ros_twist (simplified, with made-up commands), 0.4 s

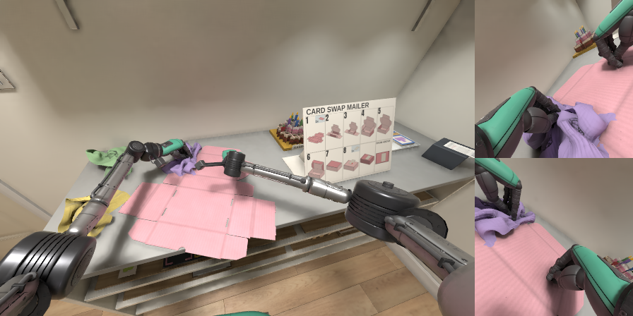R 622 -23 15, 24 1 -97, 97 -1 24, 0, tips 12 59 117, 20 42 122, 4 43 121, -13 51 122, -27 53 109. L 709 154 17, 28 -32 -91, -68 60 -42, 0, tips 15 -52 121, 24 -59 128, 5 -38 120, -13 -48 122, -27 -49 109. Base. Head -6 33. Camera 145 -9 489, 75 -8 -66, -10 -99 1

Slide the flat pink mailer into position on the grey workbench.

right_twist: {linear: {x: -0.001, y: 0.001, z: 0.000}, angular: {x: 0.00, y: 0.00, z: 0.00}}
right_gripper: {position: 0.000}
right_thumb: {thumb_x: -0.001, thumb_y: -0.006, thumb_z: 0.006}
right_index: {index_x: 0.000, index_y: 0.004, index_z: 0.003}
right_middle: {middle_x: -0.001, middle_y: 0.003, middle_z: 0.004}
right_ring: {ring_x: 0.000, ring_y: 0.000, ring_z: 0.000}
right_little: {little_x: 0.000, little_y: 0.000, little_z: 0.000}
left_twist: {linear: {x: -0.014, y: 0.019, z: 0.018}, angular: {x: 0.35, y: 0.04, z: 0.20}}
left_gripper: {position: 0.000}
left_thumb: {thumb_x: -0.001, thumb_y: 0.008, thumb_z: 0.006}
left_index: {index_x: 0.001, index_y: -0.005, index_z: 0.004}
left_middle: {middle_x: 0.000, middle_y: -0.003, middle_z: 0.001}
left_ring: {ring_x: 0.000, ring_y: 0.000, ring_z: 0.000}
left_little: {little_x: 0.000, little_y: 0.000, little_z: 0.000}
cmd_vel: {linear: {x: 0.000, y: 0.000}, angular: {z: 0.000}}
head: {pan: 0.00, tilt: 0.00}
